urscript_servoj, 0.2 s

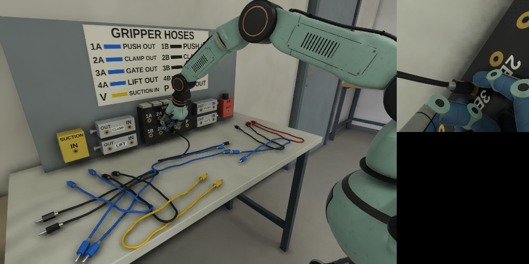R joints -10 54 66 -11 29 19, 713 117 64, 41 0 -91, 91 0 41, 34, tips 0 28 101, 21 11 145, -21 11 145. Torso joints 281. Base. Camera -55 592 413, 72 -59 -37, -64 -77 -1
servoj([-0.1822, 0.9424, 1.1531, -0.1978, 0.5076, 0.3264])
rq_move(194)
set_thumb([0.000, 0.028, 0.101])
set_index([0.021, 0.011, 0.145])
set_middle([-0.021, 0.011, 0.145])
set_torso([0.281])
set_base([0.000, 0.000, 0.0000])

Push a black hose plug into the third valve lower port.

set_thumb([0.000, 0.028, 0.102])
set_index([0.020, 0.011, 0.146])
set_middle([-0.020, 0.011, 0.147])
